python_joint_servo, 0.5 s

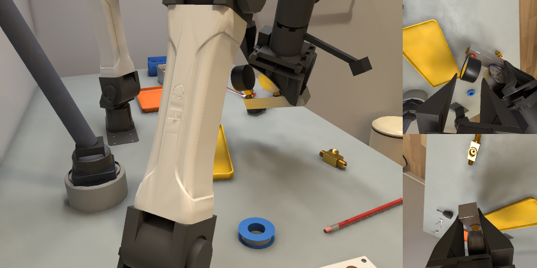R joints 44 25 74 63 75 -86, 387 22 128, 4 40 -92, -73 -62 -30, 32. L joints 46 -6 98 70 86 -83, 298 97 179, 16 -26 -95, 74 -60 29, 49. Camera 39 -570 351, 23 88 -41, 96 -27 -4
right.servo_j([0.776, 0.437, 1.287, 1.097, 1.314, -1.498])
right.gripper.move(0.032)
left.servo_j([0.810, -0.096, 1.713, 1.220, 1.502, -1.450])
left.gripper.move(0.049)

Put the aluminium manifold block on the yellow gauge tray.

right.gripper.move(0.022)
left.servo_j([0.855, -0.252, 1.891, 0.904, 1.712, -0.496])
